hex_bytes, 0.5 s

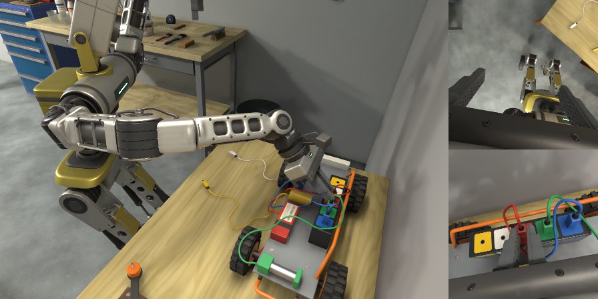R 244 499 484, 63 70 -33, -47 1 -88, 12. L -89 229 1064, 0 100 0, -7 0 -100, 110. Base. Camera 669, 0 61 79, 100 0 0

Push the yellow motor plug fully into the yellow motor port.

83A8037687FB7F77FBC35800800800800800800000800800800
